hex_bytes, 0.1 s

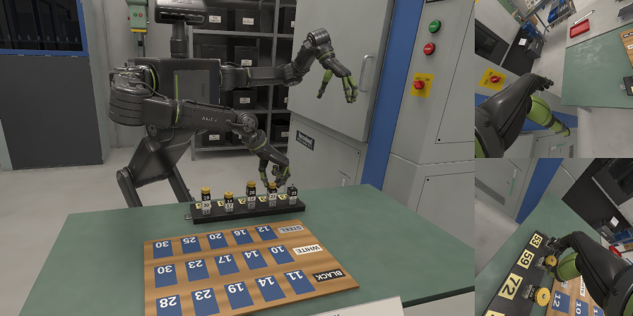R 121 380 825, 0 100 0, 97 0 24, 19, tips 15 30 124, 24 63 125, 6 64 125, -10 43 56, -22 42 51. L 354 143 1061, 0 100 0, -71 0 70, 96, tips 15 12 123, 21 -106 124, 4 -106 125, -13 -107 122, -28 -104 102. Base. Camera 480, 1 34 94, 100 -3 0

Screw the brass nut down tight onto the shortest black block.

8057FF8018018039B7F66800800800800800800800800800800800800800800800800800800800800800000800800800800800800800800800800800800800800800800800800
